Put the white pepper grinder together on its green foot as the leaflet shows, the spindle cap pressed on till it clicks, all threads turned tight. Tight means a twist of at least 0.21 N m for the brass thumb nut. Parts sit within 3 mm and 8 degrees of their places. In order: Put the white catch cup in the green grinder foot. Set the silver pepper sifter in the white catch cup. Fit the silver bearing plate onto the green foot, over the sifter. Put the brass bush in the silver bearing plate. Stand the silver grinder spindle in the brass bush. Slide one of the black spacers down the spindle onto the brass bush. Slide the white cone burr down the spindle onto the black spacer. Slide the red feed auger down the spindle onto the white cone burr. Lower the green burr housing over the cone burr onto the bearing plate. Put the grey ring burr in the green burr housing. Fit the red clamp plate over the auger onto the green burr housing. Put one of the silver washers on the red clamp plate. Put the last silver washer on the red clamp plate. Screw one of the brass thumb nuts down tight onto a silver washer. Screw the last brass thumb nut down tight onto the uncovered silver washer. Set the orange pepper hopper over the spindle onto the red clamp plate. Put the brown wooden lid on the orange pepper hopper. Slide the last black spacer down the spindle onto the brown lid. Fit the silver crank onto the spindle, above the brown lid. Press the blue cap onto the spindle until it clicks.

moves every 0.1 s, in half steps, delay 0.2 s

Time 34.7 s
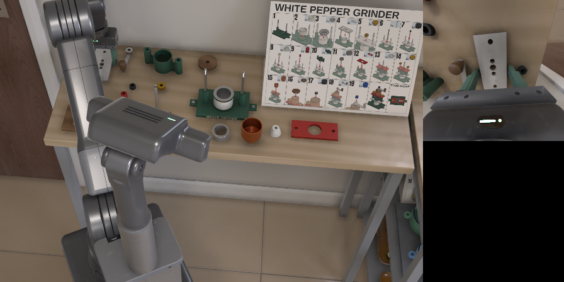C553 R419844583500600500400500506066e425732507

R500498498500500500490
R500498498500500500490
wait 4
R500490498500498500500
R500478498500496500500
R501458496500490500500
R505440495500482500500
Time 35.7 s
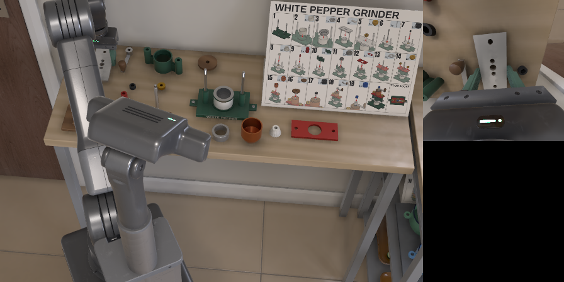C553 R419844583500600500400500505058e425732507

R519428489500474500500
R536426482500468500500
R553432476500464500500
R566440470500462500500
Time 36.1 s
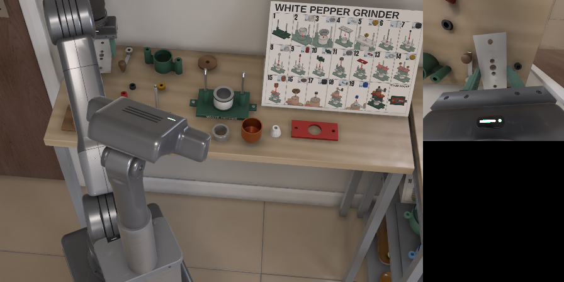C553 R420834583500600500400500495058e427726502

R576444466500462500500
R577446464500464498500
R577448464500464498500
R577448464500464500500
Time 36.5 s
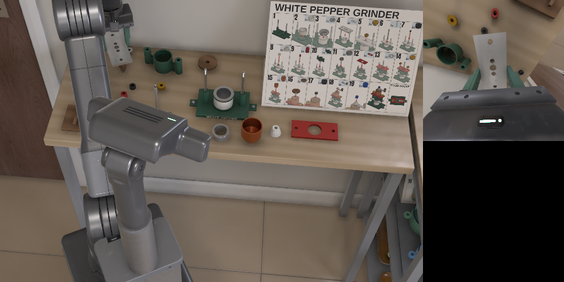C553 R435818576499600501407500464058e435715494

R578448466498464500500
R580450465498462498500
R581458463500462498500
R581468461500464498500
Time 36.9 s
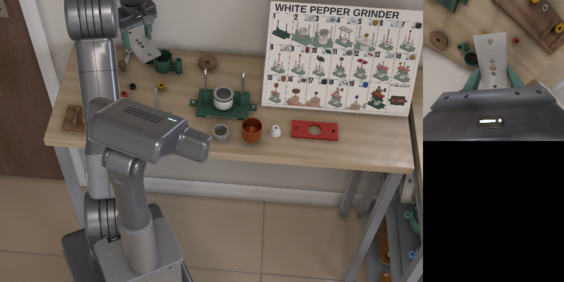C553 R452807568499600500421500439058e444707485

R585482461500464500500
R587494460500464500500
R589500458500464498500
R591504458500462498500
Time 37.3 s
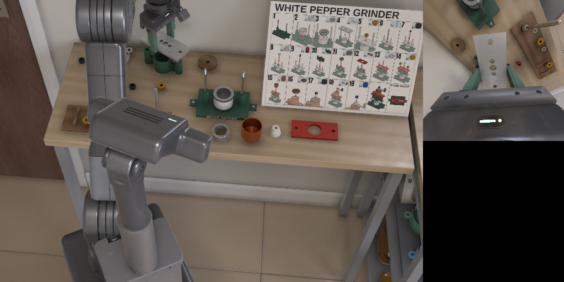C553 R469801561500600500439500421058e452702478

R591504458500462500500
R589504460500464500500
R581506461500468498500
R570508467500470498500
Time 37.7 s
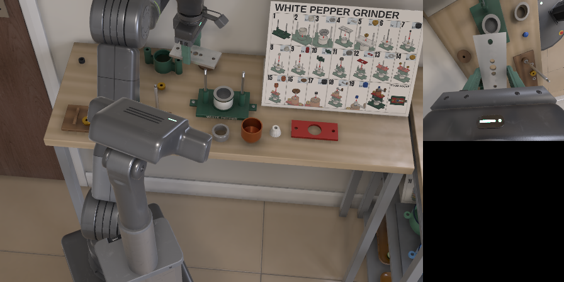C553 R491802551499600500467500406058e460701474

R549510476502478498500
R532510483502488498500
R515504490500494498500
hold
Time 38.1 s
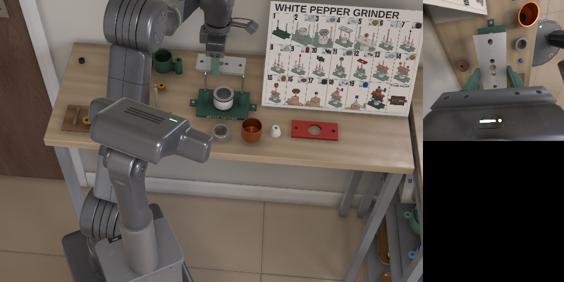C553 R507804544500600500489500401058e466701473

R498498498500500500500
hold
hold
R498504498
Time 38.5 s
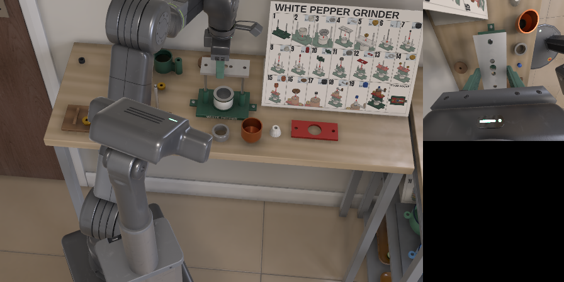C553 R509805543500600500491500400058e467701473

R496512499
R496522499
R498532498500500502500
R498550498
R500562498
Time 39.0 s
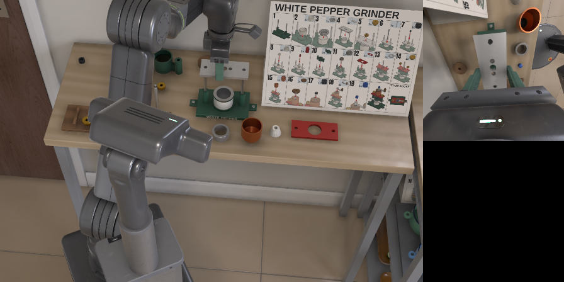C553 R508808543500600500491500400058e468702474

R500566498
R500562498
R497546496
R497526496
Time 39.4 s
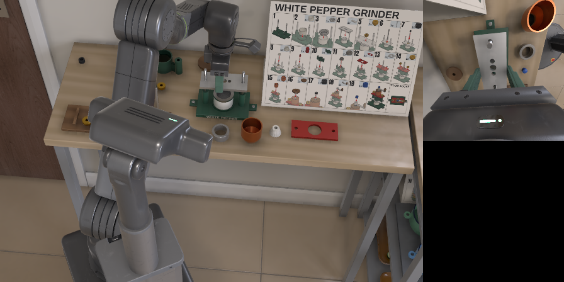C553 R508820543499600500491500400058e470706481

R500508498
hold
hold
R498500498500500500510
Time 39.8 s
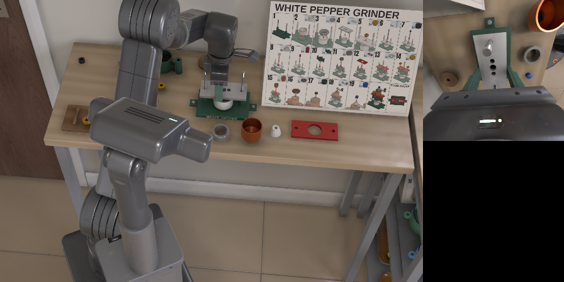C553 R508829543499600500491500400058e471709484

R498500498500500500509
hold
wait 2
R500498498
hold
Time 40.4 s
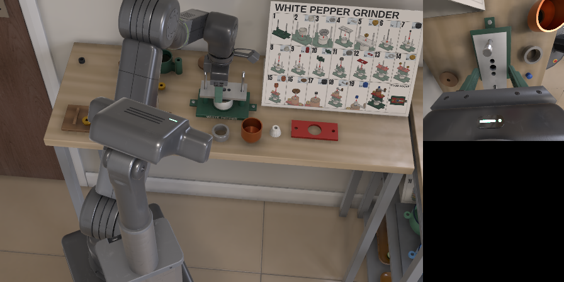C553 R508829543499600500491500400067e471709484

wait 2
R500490498
R500478498500502500500
R497458496500506500500
R497436496500512500500
R498418498500516498500
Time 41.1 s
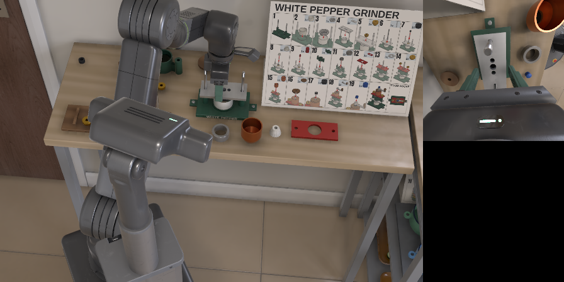C553 R508827543499600500491500400067e471708483

R496410501500520498500
R483422505500524500500
R465442509500524500471
R442472517500522500500
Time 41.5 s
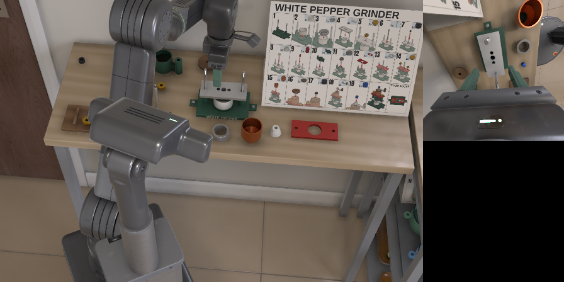C553 R508813543500600500481500402067e468702475

R423500524500522500500
R415524527500524500500
R415540527500524500500
R419552525500522502500
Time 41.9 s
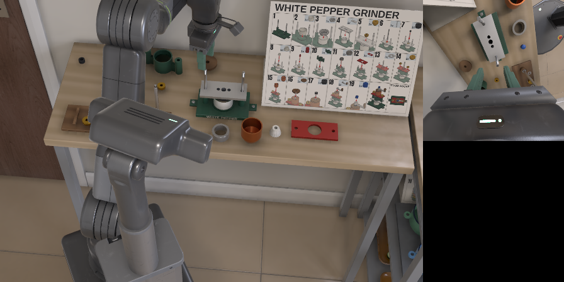C553 R498803546500600500464500407046e462700473

R423560524502522502500
R428564521502524500500
R434568518500524500500
R450570514500520500500
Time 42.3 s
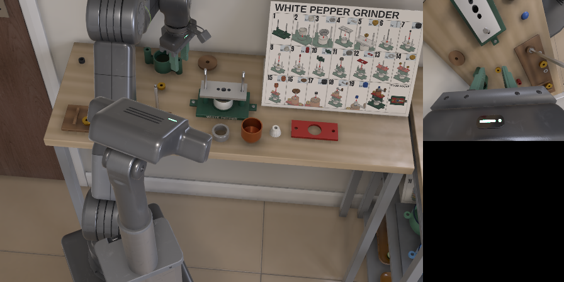C553 R480813553500600500447500415038e455704481

R465566509500518502500
R481552505502514502500
R492538501502508500500
R497520496
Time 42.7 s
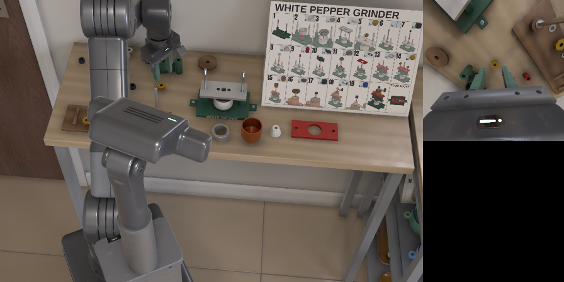C553 R467830558500600499432500426038e450711490

hold
hold
hold
R500502498500504500500
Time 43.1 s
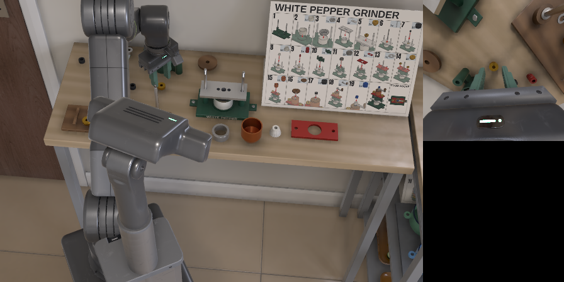C553 R466836558500600500430500429038e450713493

R500508498500508500500
R500518498500510500500
R498526498500512502500
R498522498
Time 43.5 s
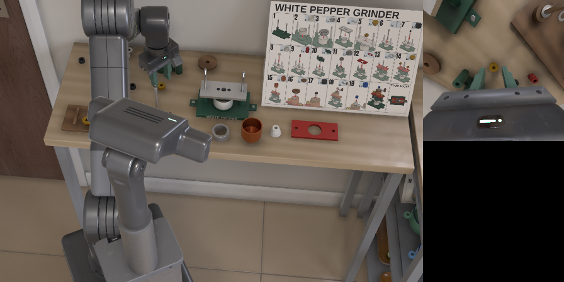C553 R466837558500600500427500432038e450713493

R500514498500502500500
R500508498
R500502498
hold
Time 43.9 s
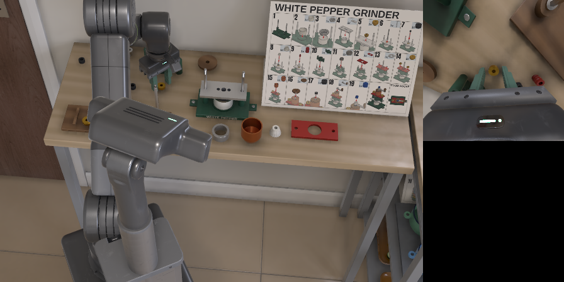C553 R466842558499600500424499435038e450716496

R500496498502500500462
R500498498
hold
hold
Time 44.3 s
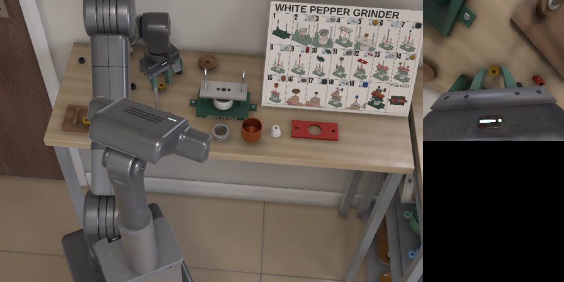C553 R466842558500600500424500435037e450716496

hold
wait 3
R499490496500502500500
R499478496
R505456495500506500500
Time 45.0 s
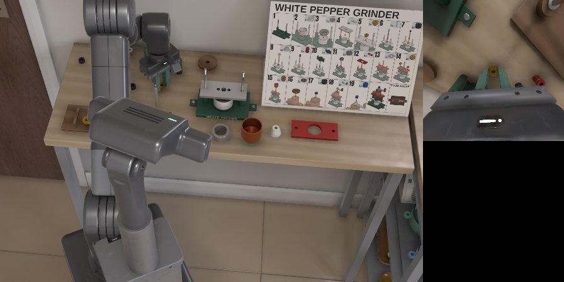C553 R466842558500600500424500435022e450716496

R513438494500512500500
R527422490500518500500
R540414486500522500500
R552412480500522500500
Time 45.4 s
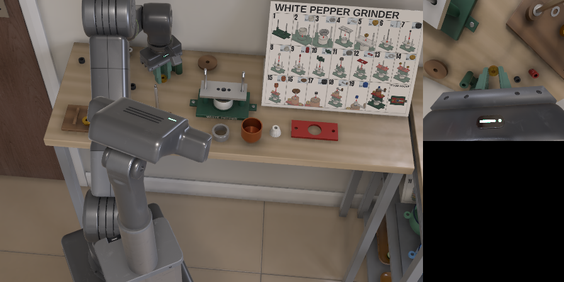C553 R468831557499600500419500441022e451712491

R559414479500522498500
R561418478498524498500
R565426476498524500500
R573442475500522500500
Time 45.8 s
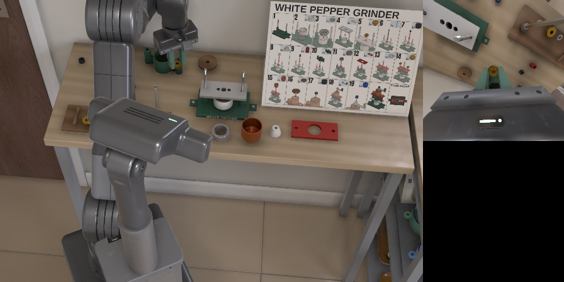C553 R478814554500600501411500454022e455704480

R581462471500522500500
R585486471500524500500
R585506471500524498500
R569530475500522498500
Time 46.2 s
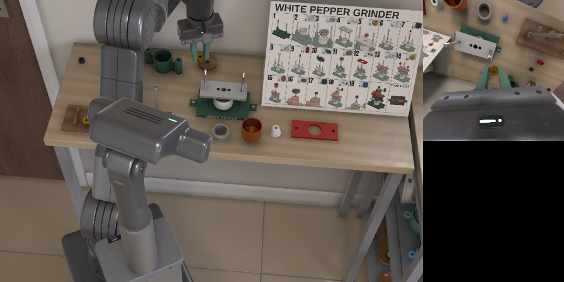C553 R497801548499600500404499473022e461700473

R548550481500522498500
R525566490500522498500
R507572495500518500500
R502560498502514500500
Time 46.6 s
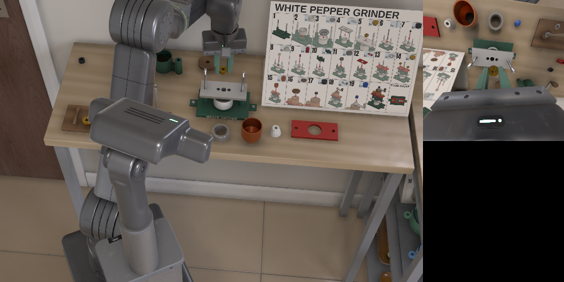C553 R511810543500600500400500490022e469702475

R500542498502508500500
R497522496500504500500
hold
hold
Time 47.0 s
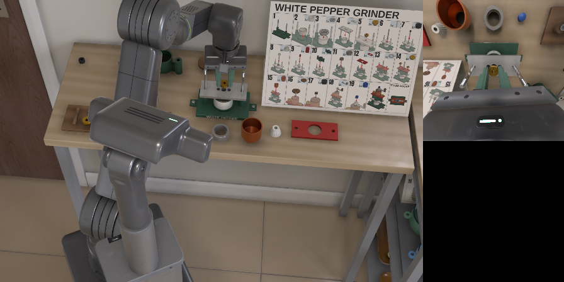C553 R511822543500600500400500499022e471706481

hold
R500502498
R500506498502500500500
R498512498
R498516498
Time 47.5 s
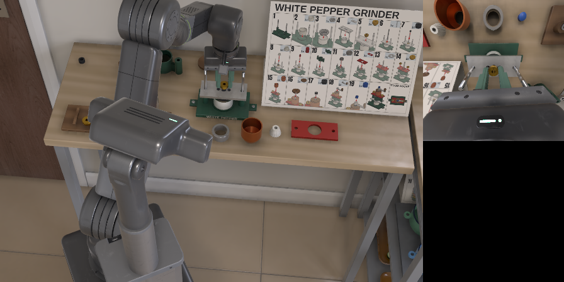C553 R511823543500600500400500500021e471707481

R498514498
R500508498
R500502498
R500500498
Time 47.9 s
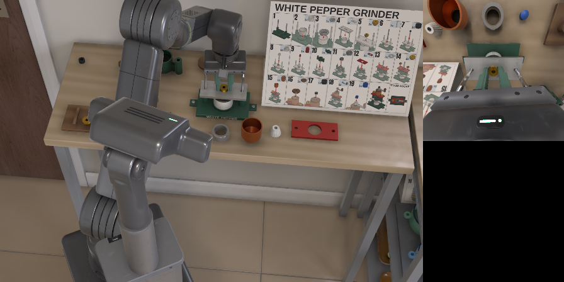C553 R511826543500600501400500500021e472708483

hold
hold
R498498498500500500512
hold
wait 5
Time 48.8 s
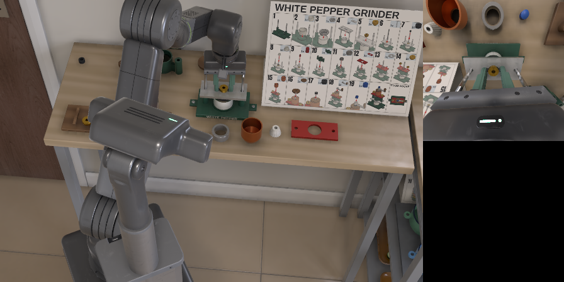C553 R511827543500600501400500500030e472708483

hold
R500492498
R500480498
R500458498
R499438496500502500500
R497420496
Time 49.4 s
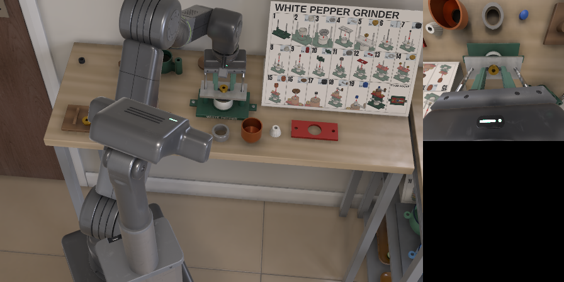C553 R511825543500600501400500500033e472707482

R495410497500504500500
R482416491
R467430483500504500489
R445454474
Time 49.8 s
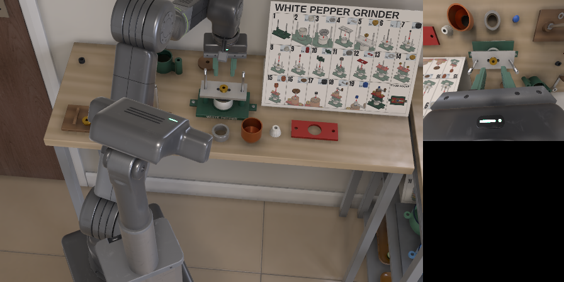C553 R511808543500600501400500502033e469702474

R426474467500504500500
R413486461498504500500
R408494457498504500500
R406496458500504500500
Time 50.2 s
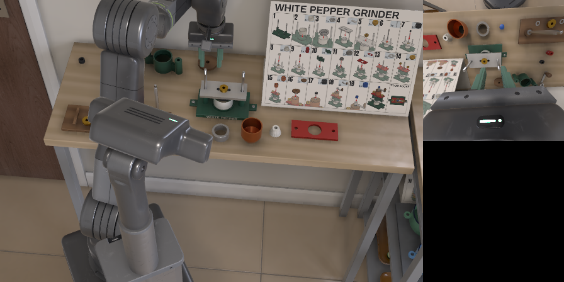C553 R499797538500600501400500504033e462696464

R408496457500504500500
R415498460500504502500
R428502467
R448506476
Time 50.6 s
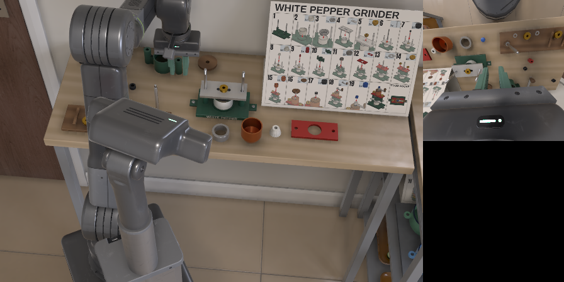C553 R481796530501600500400501507022e453691453

R465508485498502500500
R483506493
hold
hold
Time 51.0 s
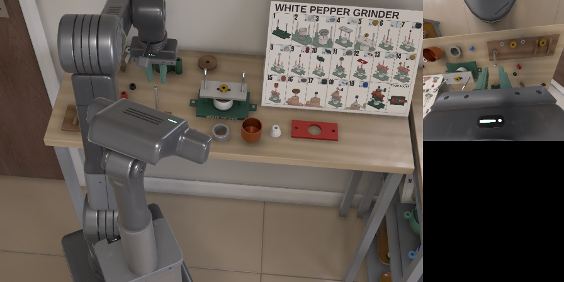C553 R466798524501600500400501509022e450690447

hold
R500508498
R500518498502500502500
R500534500
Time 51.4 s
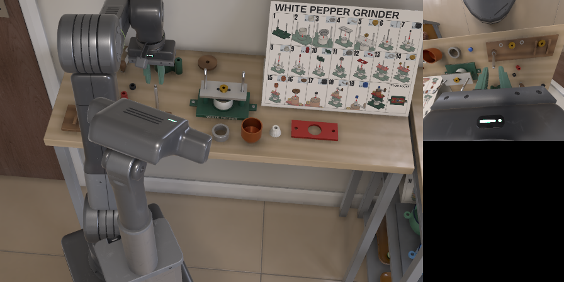C553 R466798524500600500400500510022e450690447

R500546500
R500550500
R500548498
R500538498
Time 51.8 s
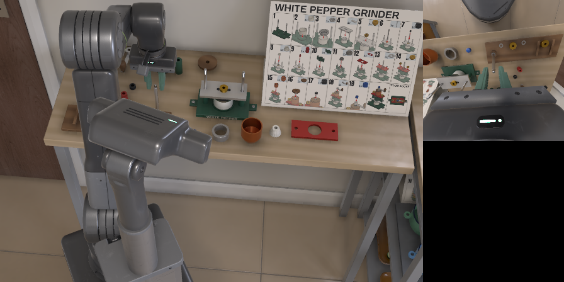C553 R466805524500600501400499510022e450691451

R500526498
hold
hold
R500498498500500500478
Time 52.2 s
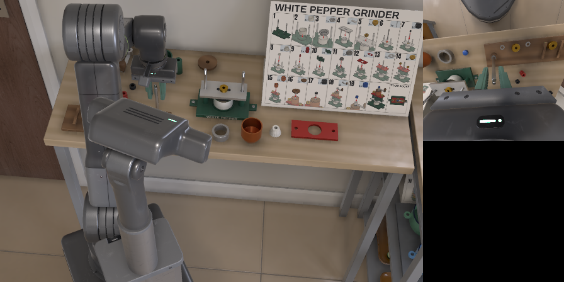C553 R466814524500600500400500510022e450693457

hold
hold
hold
hold
hold
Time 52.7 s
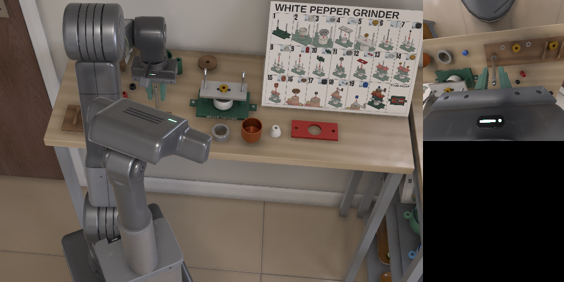C553 R466814524500600500400499510022e450693458

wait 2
R498492498
R498484498
R500468498
R504452499
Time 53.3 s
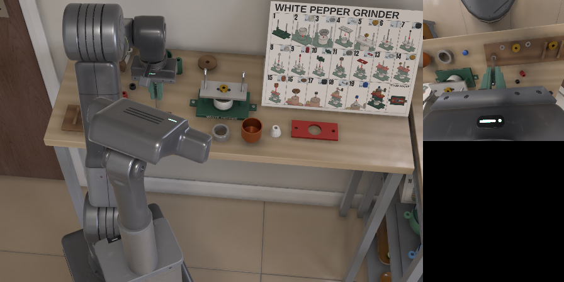C553 R466813524500600500400500510007e450693457

R515444506
R530444514
R552456522
R571468530500498500500
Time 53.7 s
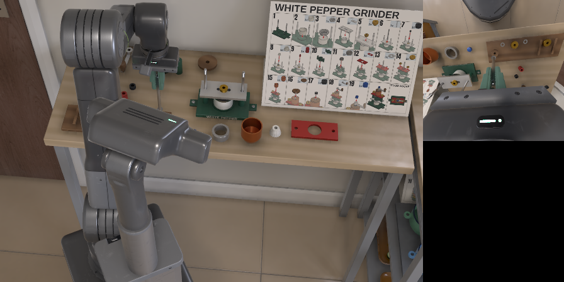C553 R468803525499600501400499510007e450691452

R584480536
R591486539
R593488540
R593490538
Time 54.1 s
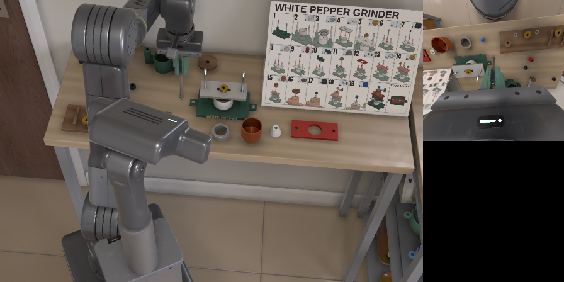C553 R485797532499600500400499509007e455692455

R584494534
R571496530
R550500521500498498500
R530504514
